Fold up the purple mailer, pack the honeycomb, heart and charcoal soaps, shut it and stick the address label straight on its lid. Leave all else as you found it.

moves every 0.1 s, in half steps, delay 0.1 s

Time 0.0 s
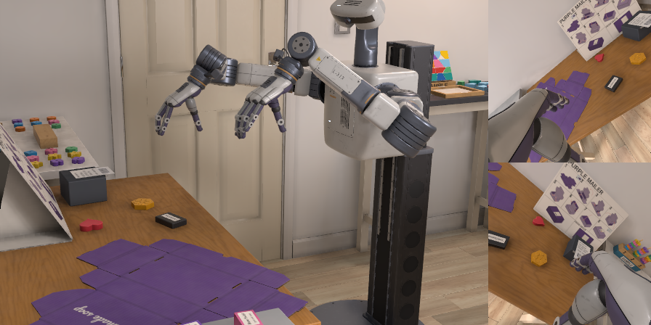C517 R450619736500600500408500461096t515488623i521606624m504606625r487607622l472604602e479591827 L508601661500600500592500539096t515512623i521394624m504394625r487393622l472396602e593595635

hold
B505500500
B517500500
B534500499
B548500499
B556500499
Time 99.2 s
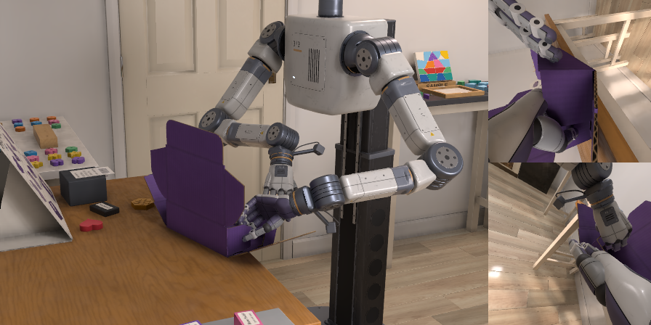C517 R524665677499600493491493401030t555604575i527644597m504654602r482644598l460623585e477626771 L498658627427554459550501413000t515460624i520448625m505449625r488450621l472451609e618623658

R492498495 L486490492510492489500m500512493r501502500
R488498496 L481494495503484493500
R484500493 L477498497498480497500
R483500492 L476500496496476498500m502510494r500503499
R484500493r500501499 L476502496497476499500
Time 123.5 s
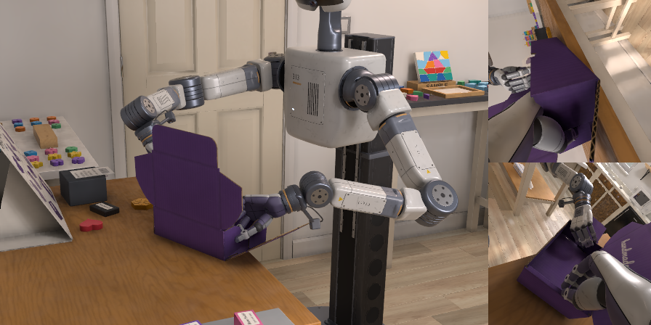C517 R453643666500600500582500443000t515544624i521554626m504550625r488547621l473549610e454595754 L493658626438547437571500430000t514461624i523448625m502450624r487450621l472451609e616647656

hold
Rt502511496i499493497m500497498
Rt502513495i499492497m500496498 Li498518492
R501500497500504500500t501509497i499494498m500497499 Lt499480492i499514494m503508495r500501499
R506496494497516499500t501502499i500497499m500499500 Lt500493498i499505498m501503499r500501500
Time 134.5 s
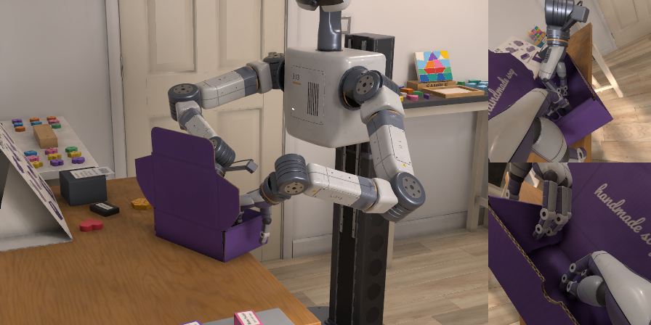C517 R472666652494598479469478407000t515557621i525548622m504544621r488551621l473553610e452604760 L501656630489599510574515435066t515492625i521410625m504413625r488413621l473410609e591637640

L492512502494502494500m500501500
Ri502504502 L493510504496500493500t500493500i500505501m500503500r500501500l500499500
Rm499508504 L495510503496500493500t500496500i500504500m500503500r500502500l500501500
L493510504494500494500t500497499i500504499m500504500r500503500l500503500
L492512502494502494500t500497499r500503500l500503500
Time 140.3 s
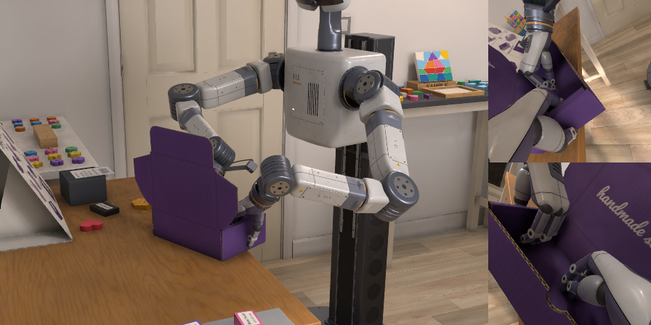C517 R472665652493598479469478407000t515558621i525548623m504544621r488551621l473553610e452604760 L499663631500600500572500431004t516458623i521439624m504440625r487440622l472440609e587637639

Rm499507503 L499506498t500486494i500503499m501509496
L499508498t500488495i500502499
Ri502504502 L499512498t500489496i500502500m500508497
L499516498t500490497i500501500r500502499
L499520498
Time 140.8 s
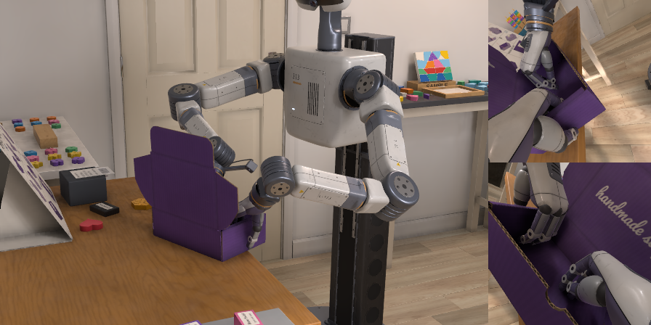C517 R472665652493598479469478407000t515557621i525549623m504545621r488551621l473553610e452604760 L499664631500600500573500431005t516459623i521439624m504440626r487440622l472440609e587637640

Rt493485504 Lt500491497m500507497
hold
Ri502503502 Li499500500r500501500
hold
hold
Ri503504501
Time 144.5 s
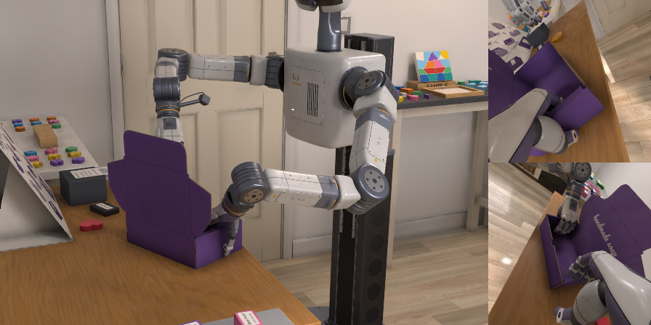C517 R452634684500600500516500401053t515513624i521581625m504581625r488580622l472583609e440580789 L485664621500600500570500429010t516462624i521436624m503438625r487439622l472438609e568632638

L500408500i500504500
L501400502i500506500
L500424500t500505500i500503500m500499500r500499500l500496500
L500460500
Lt500504500i500499500r500499500
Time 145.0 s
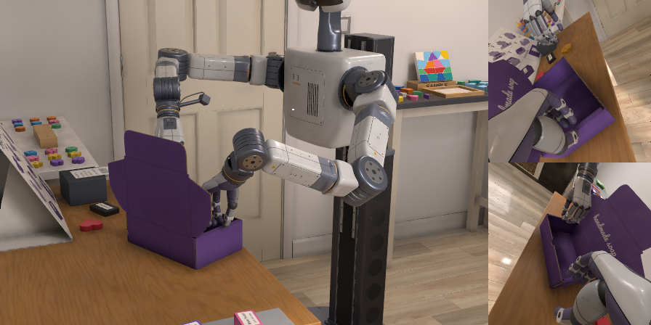C517 R452633684500600500516500401053t515513624i521581625m504581625r488580622l472583609e440579789 L485645621500600500570500429011t515465624i521440624m503437625r487437622l472435609e566626635

Lt500502501i500498501m501501500r500502500l500502500
Lt500498501i500501501m501505500r500505500l500506500
Lt500497501i500502501r500505500
Lt500495500i500504500m500505500r500506500l501506500
Lt500495500i500505500m500505500r500506500l501506500
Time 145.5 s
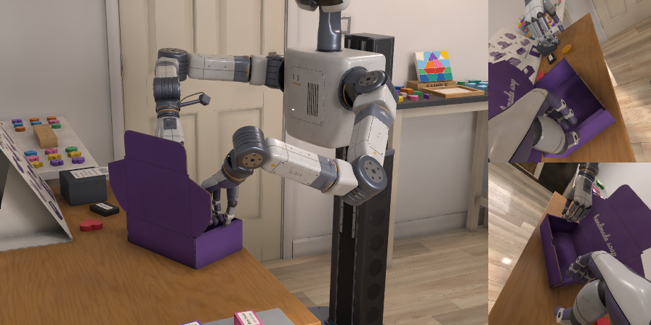C517 R452633684500600500516500401053t515513624i521581625m504581625r488580622l472583609e440579789 L485644621500600500570500429009t515465625i521441625m504442625r487442622l472439609e566625635

Lt500495500i500505500m500505500r500506500l500506500
Lt500495500i500505500m500505500l500505500
Lt500498500m500501500
Lt500490496i500506498m500503499
Lt502478491i499512495m500506497
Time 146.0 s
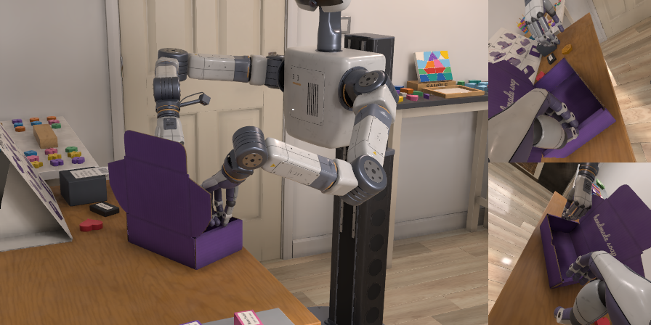C517 R452633684500600500516500401053t515513624i521581625m504581625r488580622l472583609e440579789 L485644621500600500570500429000t515459625i521447626m504447625r487449622l473447610e566625635

Lt504469484i498517492m500509496
L500506500t503479491i498512495m500505498
L500516500t501490496i498507497m500502499
L500522500t500502500i498502499m501500500
L500520500t501504500i500502499m500499500
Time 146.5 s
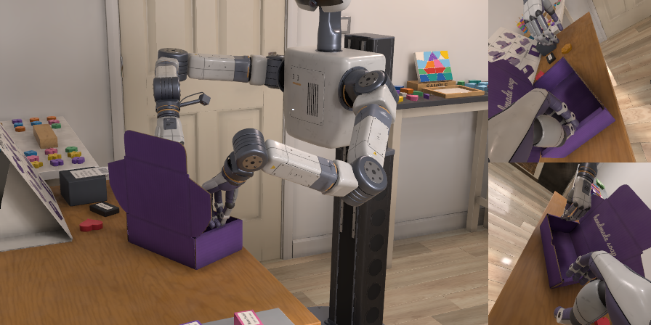C517 R452633684500600500516500401053t515513624i521581625m504581625r488580622l472583609e440579789 L485646621500600500570500429000t514451622i522447626m504450624r487449622l473447610e566626635

L502524499t500503500
L502528499t500502500i500502500
Lt501498500i499503500m500498502r500505500l500504500
L501528497i499503499
L501512497i499503499m500499502
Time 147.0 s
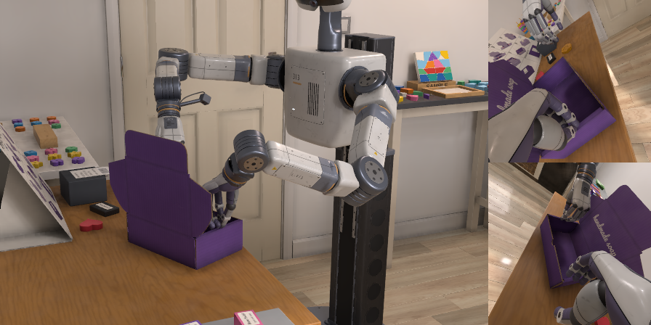C517 R453633684499600500516500401053t515513624i521581625m504581625r488580622l472583609e440579789 L485646621498600500570501429000t514454622i522448626m504451623r487451622l472449610e567626635

L501486497t501497500
L501462497i499504498
L502444499t501496499i498506498r500496500l500496500
L501452502t502495498m500501499
L501474502t502494498i499507497
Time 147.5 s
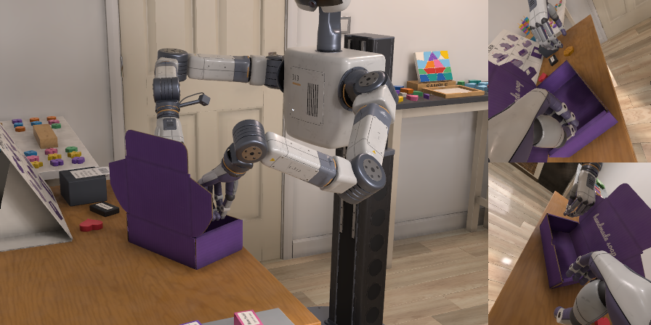C517 R452634683500600500516500401053t515513624i521581625m504581625r488580622l472583609e440580789 L485639621500600500570500429000t514453623i521446626m504450625r487452622l473449609e565624634

Lt502493498i499508497m501502499
Lt502492497i499509497
Lt502491497i499509497
Lt501500500i500505498m500501500
Lt501502500i500504499m499500500e513484490
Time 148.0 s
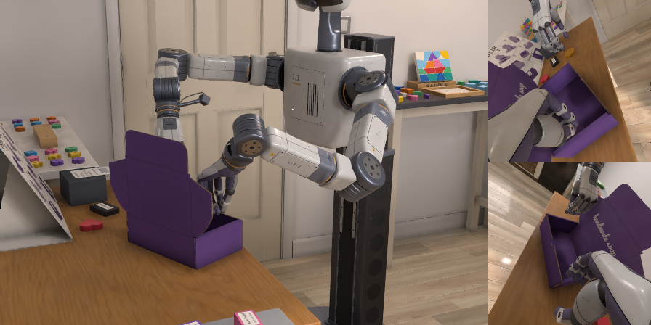C517 R452633684500600500516500401053t515513624i521581625m504581625r488580622l472583609e440579789 L485638621500600500570500429000t514452623i521446626m504449625r487450622l473447610e565622634

Le523470481
Lt500501500e529460475
Lt500501500i500503499e527462479
Le523462481
Le520464483
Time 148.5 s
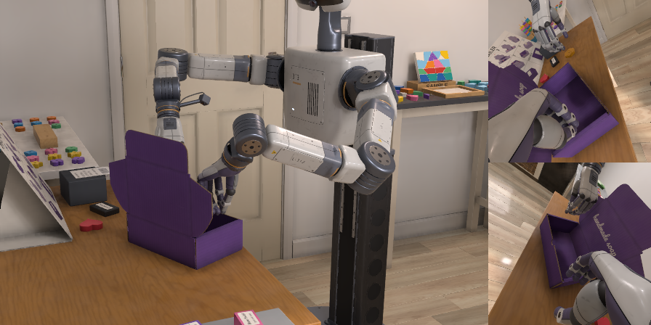C517 R452633684500600500516500401053t515513624i521581625m504581625r488580622l472583609e440579789 L485638621500600500570500429000t514454623i522447626m503450625r487450622l473447610e569616630

hold
hold
hold
hold
Re499514498
Re498538504
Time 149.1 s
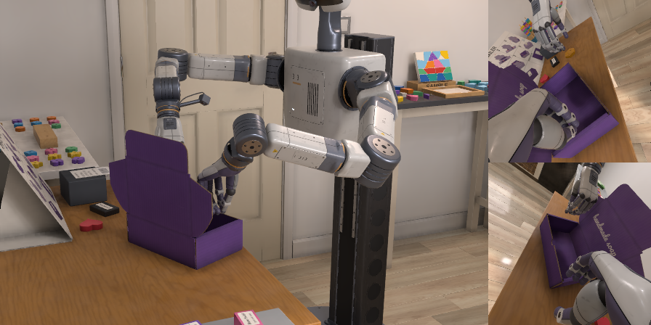C517 R452633684500600500516500401053t515513624i521581625m504581625r488580622l472583609e440579789 L485638621500600500570500429000t514454623i522447626m503450625r487450622l473447610e572611628

Re498558501 Le502496499
Re500566500 Li500502499
Re503564493
Re506566494
Re509568492
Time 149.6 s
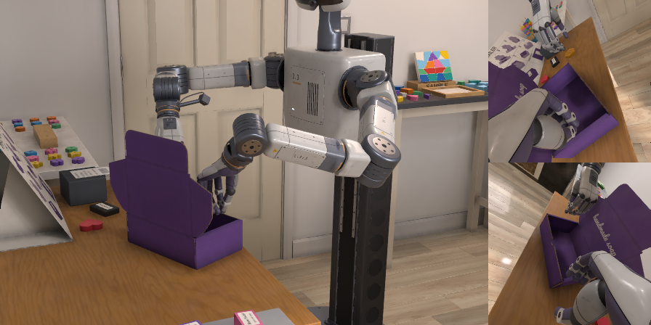C517 R452633684500600500516500401053t515513624i521581625m504581625r488580622l472583609e440592789 L485638621500600500570500429000t514454622i523447626m503450625r487450622l473447610e572611628

Re511562491
hold
R500500500 Lt500501499
hold
Lt500501500i499501500
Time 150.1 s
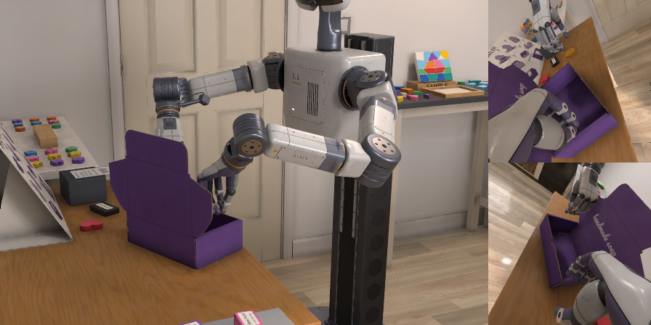C517 R452634684500600500516500401053t515513624i521581625m504581625r488580622l472583609e442603787 L485638621500600500570500429000t514455622i523447626m503450625r487450622l473447610e572611628

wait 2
R497500502 L497500502i500502499 B500500501
R494500506500502500500 L491500505500502500500 B500500503
R491500512 L486500508 B500500506
R490500518500504500500 L480500513500504500500 B500500510
R486500523500506500500 L473500517500506500500 B500500513
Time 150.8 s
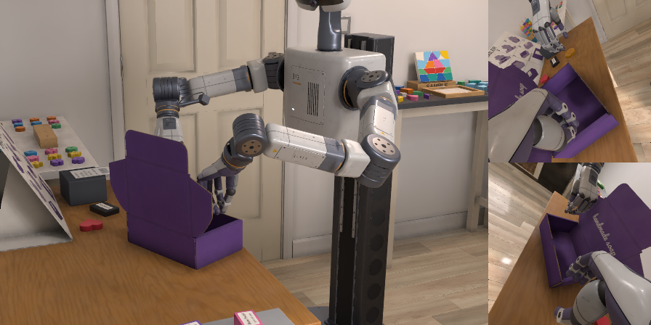C517 R452634684500600500516500401053t515513624i521581625m504581625r488580622l472583609e442603787 L485638621500600500570500429000t514455622i522447626m503450625r487450622l473447610e572611628

R483500527500506500500 L468500520500506500500 B500500515
R479500531500508500500 L463500523500508500500m501500500 B500500517
R477500535500508500500 L459500525500508500500 B500500519
R474500537500510500500 L455500530500510500500 B500500522
R475500539500510500500 L453500531500510500500 B500500523
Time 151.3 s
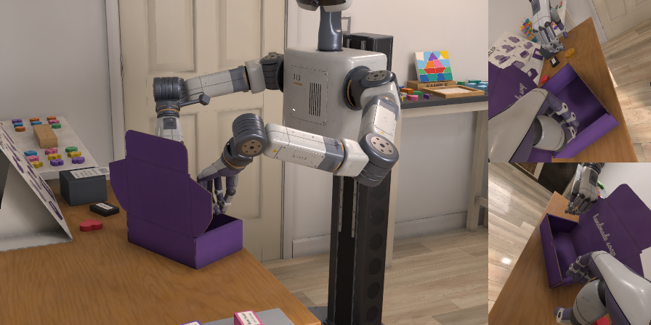C517 R452633684500600500515500401053t515513624i521581625m504581625r488580622l472583609e439603787 L485638621500600500570500429000t515455622i523447626m504450625r487450622l473447610e571611630

R474500542500510500500 L451500530500510500500 B500500524
R474500542500510500500 L451500530500510500500 B500500523
R471500541500510500500 L451498530500510500500 B500500523
R473500540500510500500 L453500531500510500500 B500500523
R475500539502508499500 L454500528500508500500 B500500522
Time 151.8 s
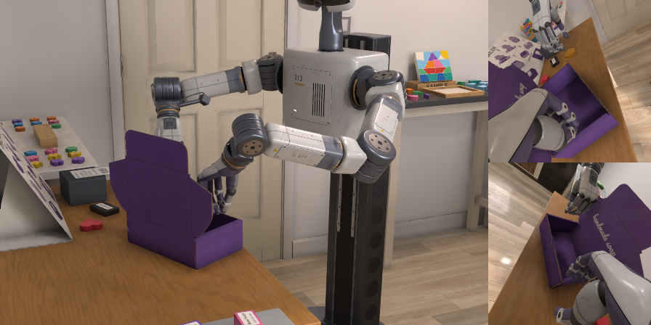C517 R452633684499600500515500401053t515513624i521581625m504581625r488580622l472583609e436603787 L485637621500600500570500428000t515455622i523447626m504450625r487450622l473447610e570610633

R478500537502508499500 L457500526500508500500 B500500521
R478500532500508500500 L461500524500508500500 B500500519
R480500529500508500500 L466502521500508500500 B500500516
R484500524 L471500518 B500500513
R488500519500504500500 L478498514500504500500 B500500510
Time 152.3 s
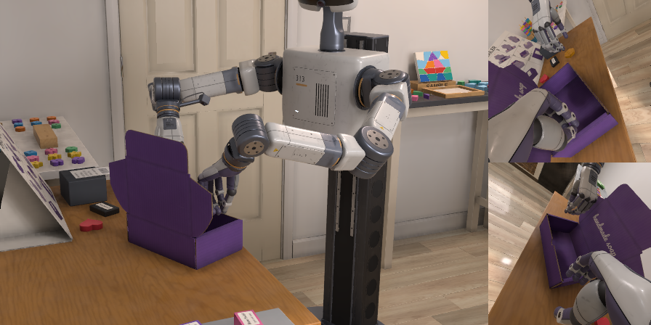C517 R452633684500600500515500401053t515513624i521581625m504581625r488580622l472583609e434603786 L485638621500600500570500429000t515455622i523447626m504450625r487450622l473447610e569608636

R492500514 L485500509 B500500508
R495500508500502500500 L491500505 B500500505
hold
L498500501
hold
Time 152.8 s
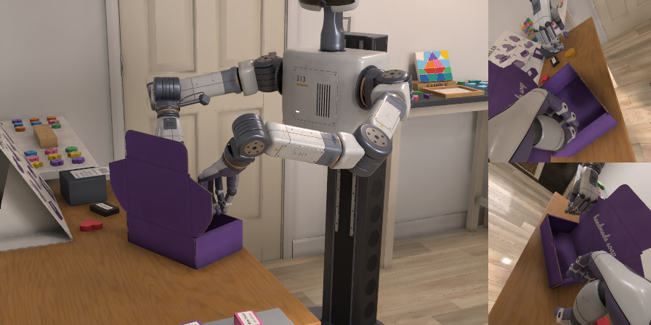C517 R452633684500600500516500401053t515513624i521581625m504581625r488580622l472583609e433603786 L485638621500600500570500429000t515455622i523447626m504450625r487450622l473447610e569607637

hold
hold
R489502509500514500500t500496500i500504500m500504500r500505500l500504500 L534498486505488509500
R478506521500530500500t500488500i500512500m500512500r500513500l500512498 L569494472512476516500
R470508528500538500500 L596492462517470520500
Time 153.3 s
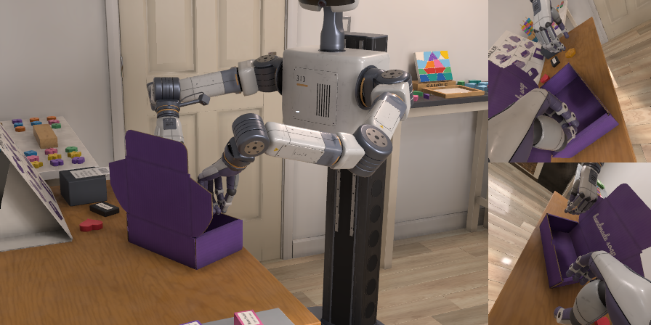C517 R451634684500600500513500401054t515512624i521582625m504582625r487582622l472584609e433603787 L486637621499600501572502430000t515455622i523447626m504450625r487449622l473447610e571609637

R474506526500538500500 L591490468516472518500
R471506525500538500500l500501500 L558494481510480513500
R468508524500538500500
R469510526500538500500
R467510527500538500500
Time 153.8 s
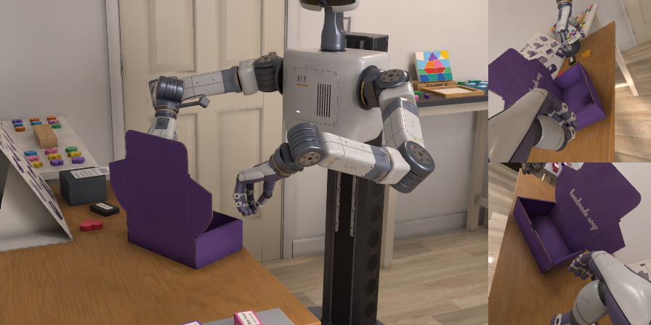C517 R444635690500600500481500402077t515501624i521592625m504593625r487593622l472595607e433603794 L503636614485598509583518447000t515455622i523447626m504450625r487450622l473447610e593617635

R471508525500538500500 L500502500
R471506525500538500500
R471508525500538500500
R469508526500538500500 Lm499500500
R471508525502538499500
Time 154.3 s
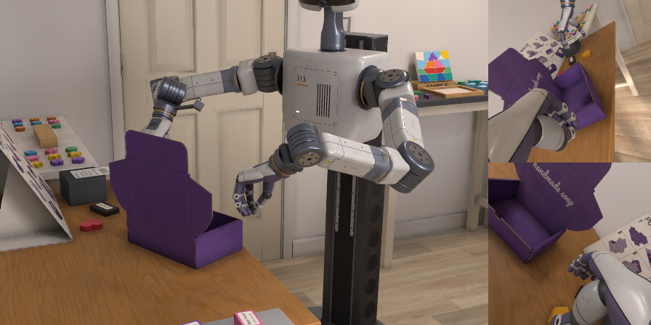C517 R437637697500600499450500413077t515501624i521592625m504593625r487593622l472594607e434603799 L502636615485598509583518446000t515455622i523447626m504450625r487449622l473447610e593617635

R471508525502538499500e500494507
R472508524501538502500
R471508525501538502500
R472508527500536500500 Lm501500500
R471508525500534500500
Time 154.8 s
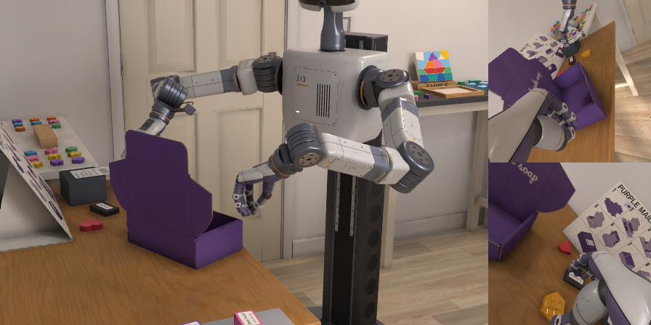C517 R430639703500600500425500434077t515501624i521592625m504593625r487593622l472594607e434603801 L502636615485598509583517446000t514455622i523447626m503450625r487450622l473447610e593617635

R482506516500524500500
hold
R500500500
hold
hold
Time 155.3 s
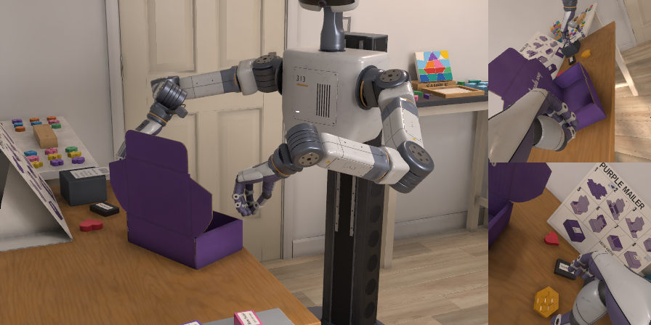C517 R426640706500600500415500447077t515501624i521592625m504593625r487593622l472594607e434603802 L502636615485598509583517446000t515455622i523447626m504450625r487449622l473447610e593617635

hold
hold
R500498500
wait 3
R498538501t500501500i500499500m500499500r500499500
R498576501
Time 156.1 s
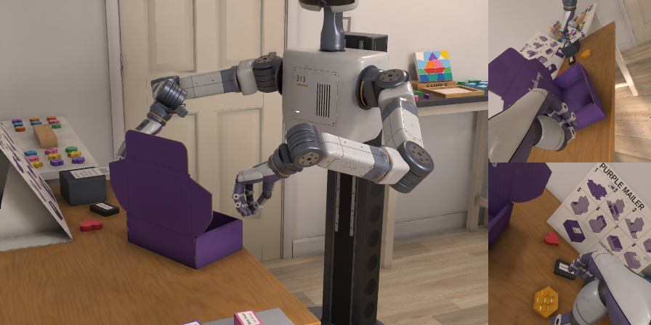C517 R426640706500600500415500447077t515501624i521592625m504593625r487593622l472594607e434603802 L502636615485598509583517446000t515455622i523447626m504450625r487449622l473447610e593617635

R498602504
R497596502500502500500
R498572501e506520501
R502548499
R500530500
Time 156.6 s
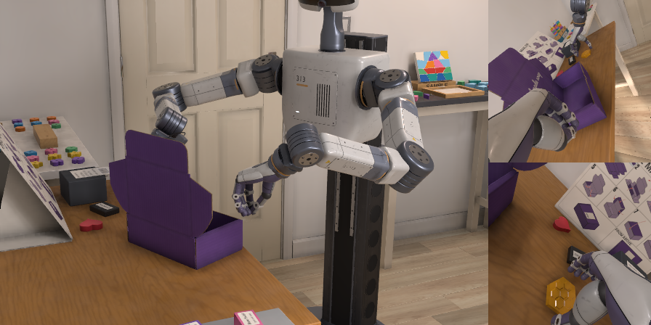C517 R425661707500600500415500448075t515502624i521592625m504592625r488592622l472594607e436610803 L502636615485598509583517446000t515455622i523447626m504450625r487449622l473447610e593617635

R500526500
R500518500
hold
hold
Rt500506500i500493500m500494500r500494500l500495502
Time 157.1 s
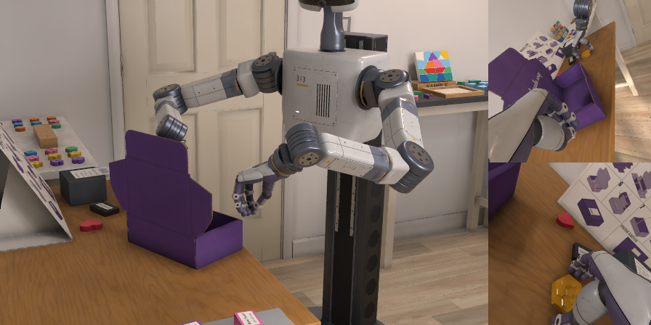C517 R425665707500600500415500448075t515502624i521592625m504592625r488592622l472594607e436612803 L502636615485598509583517446000t515455622i523447626m504450625r487449622l473447610e593617635

Rt500512500i500487500m500488500r500488500l500489502
Rt500511500i500487500m500488500r500488500l500488501
Rt500509500i500495500m500495500r500495500l500494500
Rt500498500i500501500m500496500r500496500l500497500
Rt501503500i500497500m500500501r500495500l500496500
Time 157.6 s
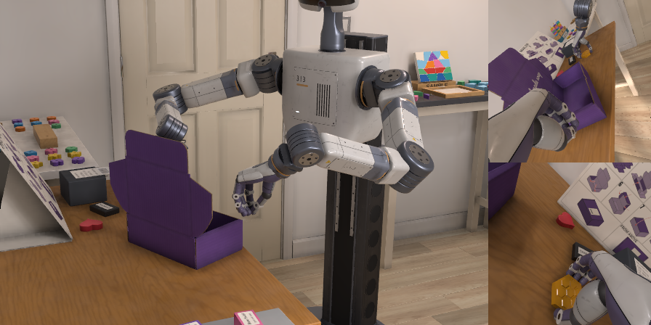C517 R425665707500600500415500448055t514511625i521581625m504580625r488580622l472582609e436612803 L502636615485598509583517446000t515455622i523447626m504450625r487449622l473447610e593617635

Rt501509499i500493500m500498500
Rt501515498i500492499m500498499
Rr500498499
Rt500515498i500490499m500495499r500497499l500497500 Li499502499
hold
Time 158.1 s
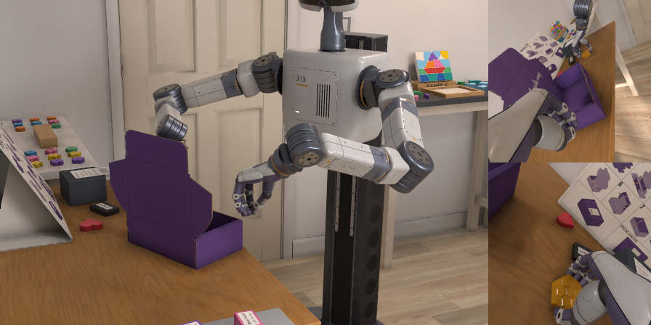C517 R425665707500600500415500448053t515512624i521580625m504580625r487577621l472578609e436612803 L502636615485598509583517446000t515455622i522447626m504450625r487449622l473447610e593617635

Rr500498500
hold
hold
R500456500500492500500
R502412496500484500500
R508384486500480500500 Li500502500
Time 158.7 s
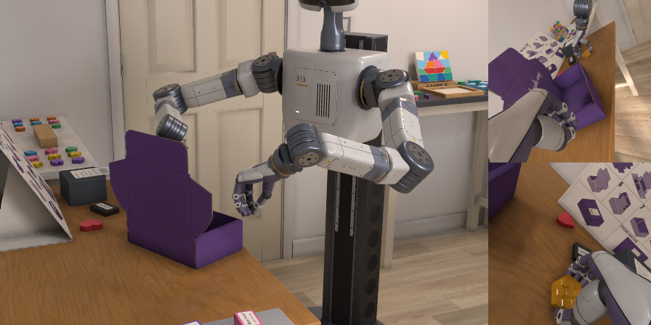C517 R425663707500600500416500446052t515512624i521580625m504579625r487576622l472575609e436611803 L502636615485598509583517446000t515455622i522447626m504450625r487449622l473447610e593617635

R520392471500480500500
R534412449500480500500e487474452
R547436427500480500500e488482427
R556462412500480500500
R561476404500480500500
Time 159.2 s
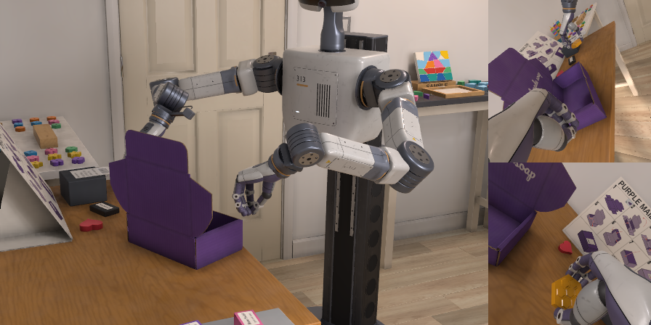C517 R431640698500600500426500433052t515512624i521580625m504579625r487576622l472575609e433604796 L502636615485598509583517446000t515455622i522447626m504450625r487449622l473447610e593617635

R562492403500480500500
R563496400500480500500
R563502400500480500500
R563504400500480500500e521498405
R562506403498480501500
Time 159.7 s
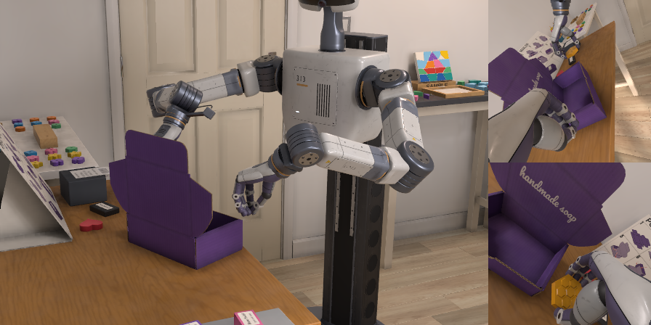C517 R446637674500600500438500421052t515512624i521580625m504579625r487576622l472575609e436605771 L502636615485598509583517446000t515455622i522447626m504450625r487449622l473447610e593617635

R562504403498480501500
R562506403500480500500
R561506401500480500500
R564508402497480499500
R564508402497480499500e553494418
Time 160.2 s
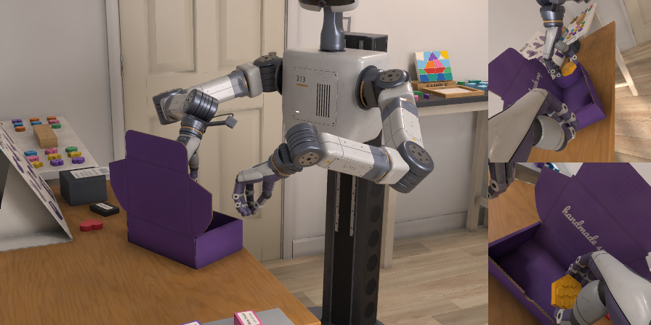C517 R462638650500600501453501412052t515512624i521580625m504579625r487576622l472575609e444605748 L502636615485598509583517446000t515455622i522447626m504450625r487449622l473447610e593617634

R562508403498480501500e559490419
R557506409498482501500e561488423
R539504441498488501500 Li499503499
R516502476
hold
